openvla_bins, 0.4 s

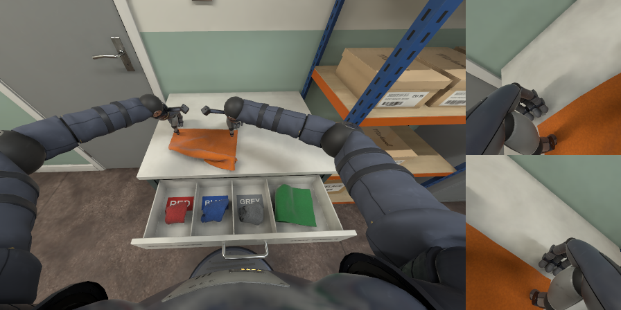R -3 -115 716, 0 60 80, 5 -80 60, 38, tips 15 21 124, 20 74 125, 4 73 125, -12 73 121, -28 76 109. L -252 -125 724, 0 61 79, 0 79 -61, 37, tips 15 -21 125, 21 -73 125, 4 -73 125, -13 -74 122, -27 -76 109. Base. Head -5 52. Camera 1309, 0 -62 -79

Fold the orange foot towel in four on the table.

128 130 126 128 128 128 64 128 133 128 129 122 128 128 122 128 128 122 128 128 121 128 128 130 127 128 128 128 66 127 122 128 128 134 127 128 134 128 128 135 128 128 135 128 128 128 128 128 128
